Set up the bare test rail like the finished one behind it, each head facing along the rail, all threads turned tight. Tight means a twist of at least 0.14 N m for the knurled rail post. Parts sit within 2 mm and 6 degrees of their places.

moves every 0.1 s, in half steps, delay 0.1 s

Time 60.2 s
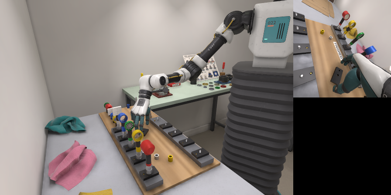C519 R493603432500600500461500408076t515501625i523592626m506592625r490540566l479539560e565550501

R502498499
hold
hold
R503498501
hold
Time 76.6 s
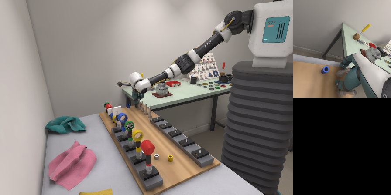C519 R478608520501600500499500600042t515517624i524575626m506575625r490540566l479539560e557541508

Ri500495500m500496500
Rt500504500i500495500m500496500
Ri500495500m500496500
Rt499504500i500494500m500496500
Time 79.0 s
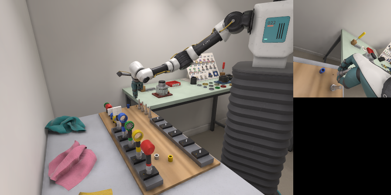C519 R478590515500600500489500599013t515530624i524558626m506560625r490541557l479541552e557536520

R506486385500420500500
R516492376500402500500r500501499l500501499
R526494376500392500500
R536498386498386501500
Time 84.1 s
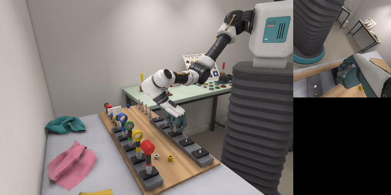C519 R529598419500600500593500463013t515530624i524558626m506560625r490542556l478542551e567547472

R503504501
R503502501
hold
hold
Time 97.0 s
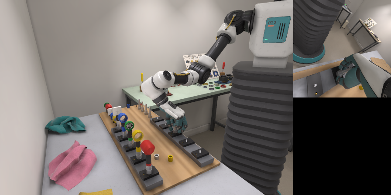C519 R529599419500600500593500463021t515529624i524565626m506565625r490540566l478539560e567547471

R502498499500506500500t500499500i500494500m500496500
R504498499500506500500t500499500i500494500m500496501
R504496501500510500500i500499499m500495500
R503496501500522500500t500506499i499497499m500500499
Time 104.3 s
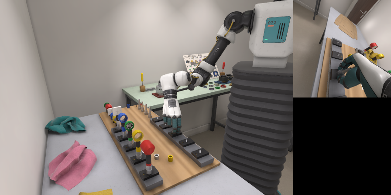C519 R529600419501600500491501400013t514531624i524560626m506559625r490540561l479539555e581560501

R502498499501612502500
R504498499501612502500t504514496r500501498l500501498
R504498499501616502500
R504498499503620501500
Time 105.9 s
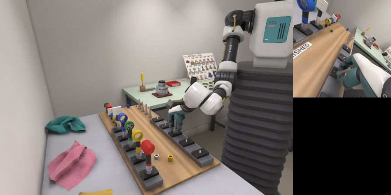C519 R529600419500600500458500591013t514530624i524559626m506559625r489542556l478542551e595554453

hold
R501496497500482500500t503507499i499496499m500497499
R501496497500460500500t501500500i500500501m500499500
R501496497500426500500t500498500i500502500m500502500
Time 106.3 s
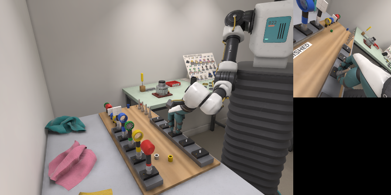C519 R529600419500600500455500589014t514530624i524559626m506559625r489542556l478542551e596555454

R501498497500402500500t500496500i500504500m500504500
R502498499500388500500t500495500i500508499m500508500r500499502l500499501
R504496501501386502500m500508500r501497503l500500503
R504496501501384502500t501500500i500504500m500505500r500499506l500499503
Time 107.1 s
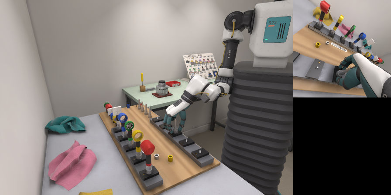C519 R529600419500600501402500482027t515526624i524568626m506568625r490540562l478540556e606568482

R502498499499386498500r500500502
R502496499499386498500r500500502
R502498499499386498500r500500502l501500501
R502498499499386498500r500500502
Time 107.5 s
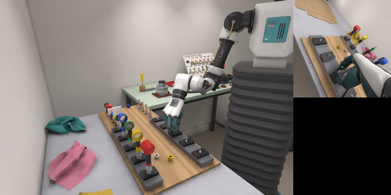C519 R529600419500600500452500412026t515526624i524568626m506567625r490540564l478539559e592565498

R502496499501386497500
R502496499501384497500
R502496499499386498500
R502496499499386498500
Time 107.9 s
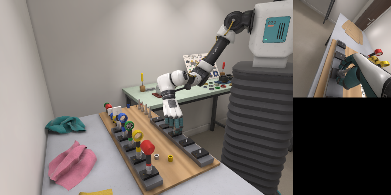C519 R529600419499600501518501402026t515526624i524568626m506567625r490540566l479539560e575557497

R504494499501388497500
R504494501501404497500
R504494501501428497500
R505494502502460499500
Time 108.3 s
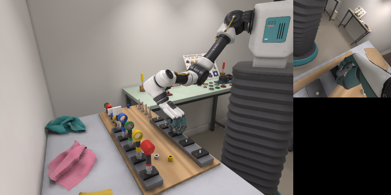C519 R529600418500600499585500448026t515526624i524568626m506567625r490540566l479539560e568549477

hold
R503496503
R503496501500500500500
hold
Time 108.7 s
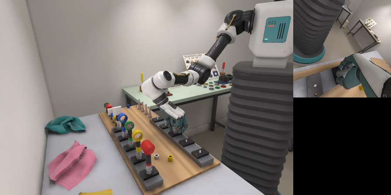C519 R529600419500600500593500463026t515526624i524568626m506567625r490540566l479539560e567547471

hold
hold
R503496501500502500500t500505500i500493500m500495500
R503496501500504500500
R501498502500506500500t500505500i499493499m500495500
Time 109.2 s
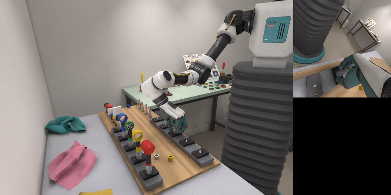C519 R529600419500600500593500463024t515527624i524567626m506567625r490540566l479539560e567547471

R503498501500506500500t500499500i499493500m500495500
R503498501500506500500i500498500m500495500
R503496501501510502500m500497500
R503498501500522500500t501507498i499496498m500498498r500500499
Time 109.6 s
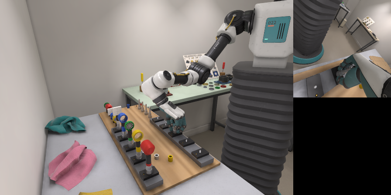C519 R529600419500600500591500459017t515528625i524560626m506560626r490540566l479539560e567547473

R503498501500538500500t501513497i499494497m500496497r500500497l500500497
R501498502500570500500t502517496i498492497m500494497
R501496502501598502500t502511497i499495498m500496498r500500497l501500497
R503496501500614500500i498493498m500495498r500500497l501501498
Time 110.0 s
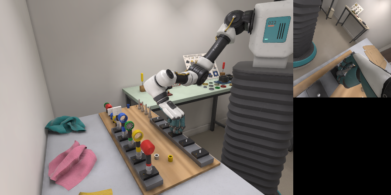C519 R529600419500600501572500430014t514531624i524560625m507560625r490540563l479539557e568551481

R503498501498618501500t502511497i498492498m499494498l501501498
R504498499498616501500t502513496i498491497m499493497r500500497l500500498
R504496499499614503500r500500497l500500498
R502498499501612502500l500500498
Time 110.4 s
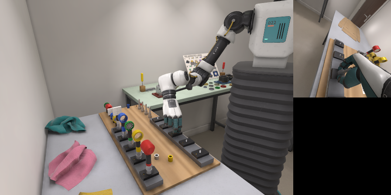C519 R529600419501600500500500400014t514531624i524560626m506560625r490540560l479540555e578558500

R502498499501614502500r500501497l500501498
R502496499501614502500l500501498
R502496499501614502500
R502498499503614501500
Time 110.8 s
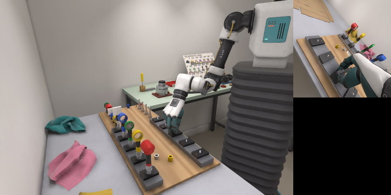C519 R529600419501600499430500428014t514531624i524560625m506560625r490541557l478541552e595566496

R502498499503620501500t503513496r500501499l500501499
R502498499503624501500
R502498499503626501500
R502496499502628499500r499502499
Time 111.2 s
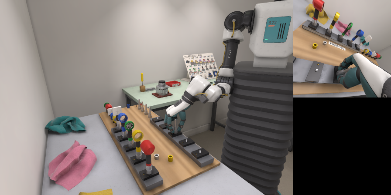C519 R529600419501600499400501502014t514531624i524560625m506560625r490542556l478542551e607567479

R503496501502628499500
R503496501502622499500
R503496501503604501500
R503496501503574501500
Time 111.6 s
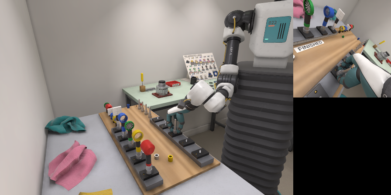C519 R529600419500600499429501571014t514531624i524560625m506560624r490543556l478542551e601559460

R503496501500542500500t503514496m500495498
hold
Rt503510498i499494499m500497500
Ri499494498m500497499
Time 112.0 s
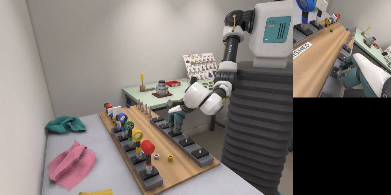C519 R529600419500600500458500591014t514531624i524559625m506560625r490543556l478542551e595554454

hold
R502496499500490500500t501505499i499497499m500499499
R503496501500474500500t500500499i499500500m500500499
R504498501500444500500t500498500i500502500m500502500
R504498499500410500500t500496500i500504500m500504500
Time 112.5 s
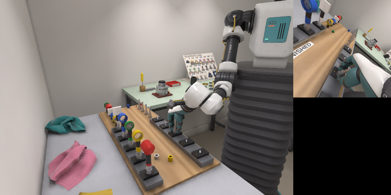C519 R529600419500600500451500587015t514530624i524560626m506560625r490543556l478542551e597555455

R504498499500388500500t499496500i500504500m500505500
R503496501499378503500t500497500
R501496502499376503500t500500499i500504500m500503500r500499502l500499501
R503496501500376500500t500501500r500498506l501498505
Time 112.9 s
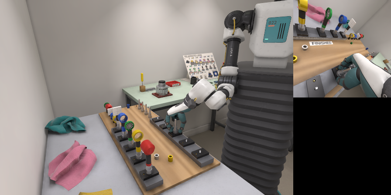C519 R529600419501600500407501536024t514525624i523564626m506565625r490543556l478542551e606564468

R502496499500380500500r500499505l500498503
R502498499498380501500t500500501r501497505l501498505
R501498497498384501500m500501501r501498504l500500503
R501496497498384501500
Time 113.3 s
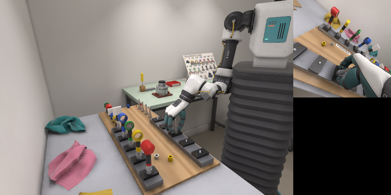C519 R529600419500600501411501455026t514526624i524567626m506567625r490541561l478540555e604568487

R501496497499388498500t501500500r500500502l500500502
R502496499499388498500r499501502l501499502
R502496499499390498500
R502496499499386498500
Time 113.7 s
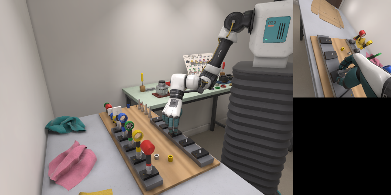C519 R529600419499600501459500409026t515526625i524567626m506568626r491539564l478540558e587563500

R502496499499386498500
R501496497499402496500
R501494497499422496500
R504494499499456498500
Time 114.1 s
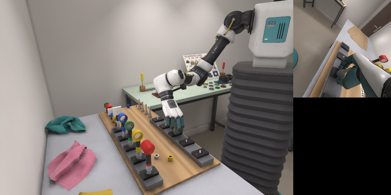C519 R529600419499600500541500409026t515526625i524567626m506568626r490540566l479539559e573556495

R504494501500482500500
hold
hold
hold
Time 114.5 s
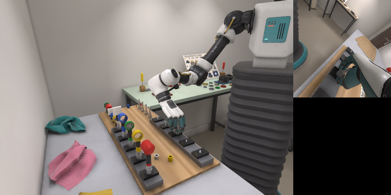C519 R529600418500600500558500419026t515526625i524567626m506568626r490540566l479539559e571554490

hold
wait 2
Rt500506500i500494500m501494500
R503498501
R501498502t500506500i500494500m500494500
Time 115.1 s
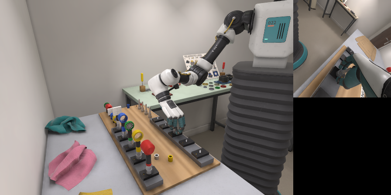C519 R529600419500600500558500419025t515527625i524567626m506567626r490540566l479539559e571554489

Rt500500499i500494500m500494500
Rt500502499i500498499m500498499
Rt501512497i499494498m500494497r500500499
Rt502524493i498490496m499490495r500500497l500500498
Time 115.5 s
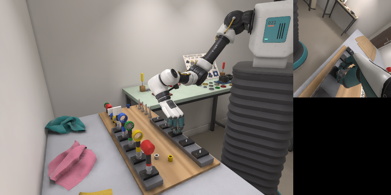C519 R529600419500600500558500419017t515529624i524561626m507561626r490540566l479539559e570554490

Rt503531487i497485494m499486493l501500497
Rt503529488r500500497
Rt503529488i497484494m499485493r500500497l501501497
R504496499
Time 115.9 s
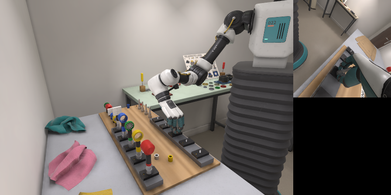C519 R528600419500600500558500419013t515533624i524561625m506560625r490540563l479539557e570554490

Rr500500497l500500498
R504496499500504500500r500501497l500500498
R502496499500514500500
R502496499500528500500m500486493r500501498l500501498
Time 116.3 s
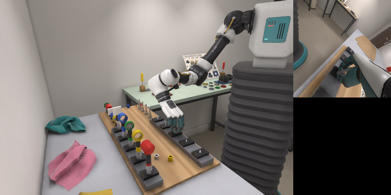C519 R529600419500600500558500418013t515532624i524561625m506560625r490540559l479540554e571554490

R502496499500544500500
R502496499500556500500
R502496499500560500500t503527489i498485495m499487494r500501499l500501499
R502496499500562500500t502521492i498489496m499490495
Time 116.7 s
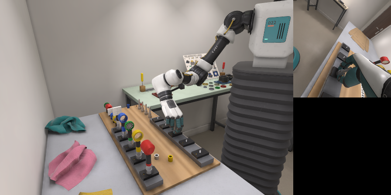C519 R528600419500600500533500406013t515532624i524561625m507560625r490541557l478541552e574556496

R502496499500562500500r500501499l500501499
R502496499501562502500r500501499
R502496499501560502500
R502496499501562502500
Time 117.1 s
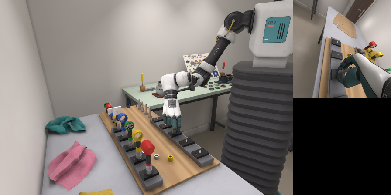C519 R529600419501600500492500400013t514532624i524560625m507560625r490542556l478542551e581560501

R502496499500562500500
R502496499500562500500t505521492r499501500
R502496499500560500500
R500496500501560502500
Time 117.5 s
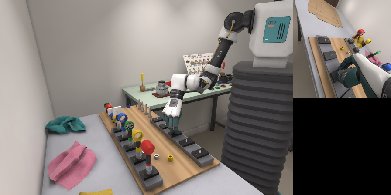C519 R529600419501600500451500413013t513532624i524560625m507560625r490542556l478542551e591565499

R500496500501560502500
R502496499503562501500t506525491i498488496m499489495
R500496500502562499500t506527489i498486495m499487494
R500496500500562500500t507530488i497485494m499486493
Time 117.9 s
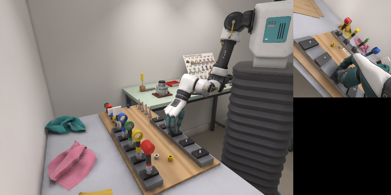C519 R529600419500600499423500436013t513532624i524560625m507560625r490543556l478542551e601568491

R500496500501562502500t509530488
R502496499500492500500
Rt511530488
R501496502
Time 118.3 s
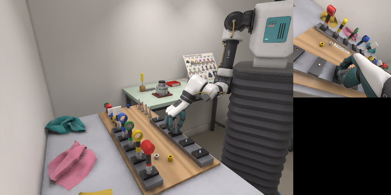C519 R529600419501600500406501465012t511532624i524559625m506560625r490543556l478542551e605568484

hold
hold
R502498499503514501500
R502498499503526501500
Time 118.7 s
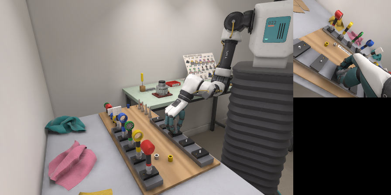C519 R529600419501600499410501455012t514532624i524560625m506560625r490543556l478542551e604568487

R502496499501532502500
R502496499501532502500
R500496500500534500500
R500496500500534500500t512530487
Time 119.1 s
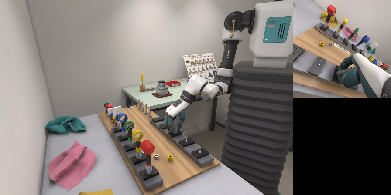C519 R529600419500600500404500473012t511533624i524559625m506560625r490543556l478542551e607568482

R501496502500534500500
R501496502501532502500
R501496502503522501500
Rt514530487m499485493
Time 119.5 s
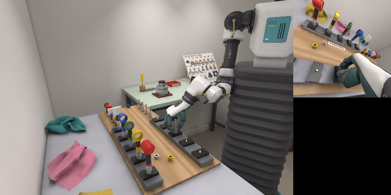C519 R529600419500600500400500495012t511532624i524559625m507560625r490543556l478542551e608567477

hold
R501496502
Rt516530487i497485494
Rt509516495i498493497m499492497
Rt499500500i499500500m500499500
Rt500498500i500502500m500502500
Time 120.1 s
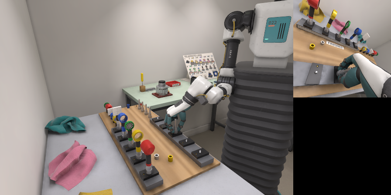C519 R529600419500600501400500499013t511532624i524559625m507561625r490543556l478542551e608567476

Rt500496500i500504500m500504500
Rt502495500i500507500m500507500r500499502l500499501
Rt504495500i500507500m500505500r500500504l500500503
Rt504498500i500504500r500499504l500499503
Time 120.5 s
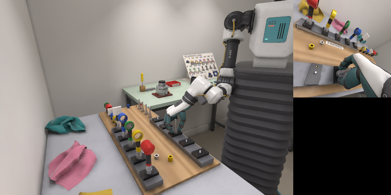C519 R528600419500600501400500500023t511527624i524565625m507566626r490542557l478541552e608567476

Rr501497504l501498506
Rr500498504
Rt501501500r500498504l500500503
Rr500500502l500500502
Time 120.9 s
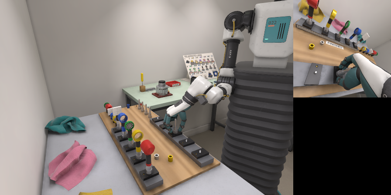C519 R529600419500600501400500500026t514526624i524567625m507567625r490540563l478539558e608567476

Rr500500502
Rr500500502
Rr500500502l501500501
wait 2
R501498497
hold
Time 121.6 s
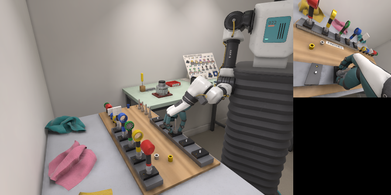C519 R529600419500600501400500499026t515526624i524567625m507567625r490540566l479539560e608567476

hold
hold
R503486501t500493500i500506500m499507500
R503474503t500484500i500516500m499516500
R501462508
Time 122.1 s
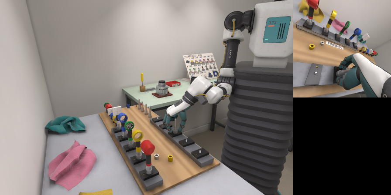C519 R529599419500600501400500499032t515523624i524570625m506571625r490540566l479539560e608566476

R497462520498502501500
R493472545500506500500
R489486570500508500500
R483494595500510500500
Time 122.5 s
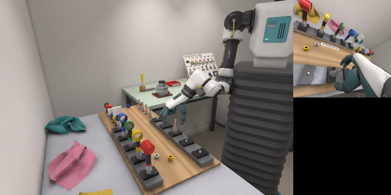C519 R527593425500600501400500502057t515511624i524583625m506583625r490540566l479539560e606567479

R480498611500512500500
R480498607500512500500
R485498590500510500500
R490498561500506500500
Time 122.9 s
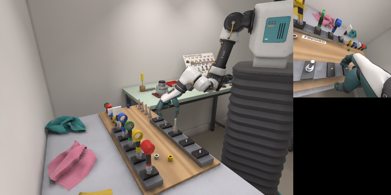C519 R523593446500600500400500509058t515510624i524583625m506583625r490540566l479539560e600567499

R494500538502504499500
R497500516
hold
hold
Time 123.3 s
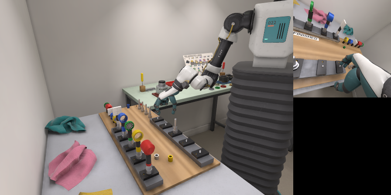C519 R522593453500600500401500512058t515510624i524583625m506583625r490540566l479539560e596565510

hold
R502498499
R502500499
hold
hold
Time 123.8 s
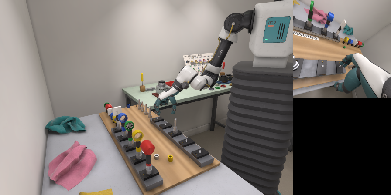C519 R522594453500600501401500512058t515510624i524583625m506583625r490540566l479539560e596565510

hold
B500501499
B498505489
B495513472
B493521455
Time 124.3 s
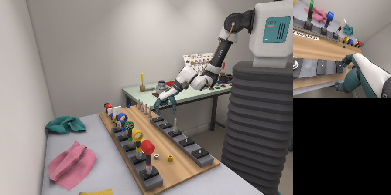C519 R522594454500600501401500513058t515510624i524583625m506583625r490540566l479539560e597565511

B493524448
B493522452
B495515467
hold
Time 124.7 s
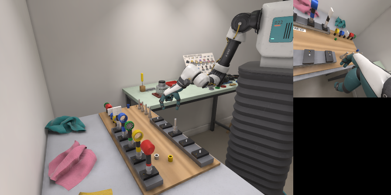C519 R531593469500600501403500526058t515510624i524583625m506583625r490540566l479539560e612565515

hold
hold
hold
hold
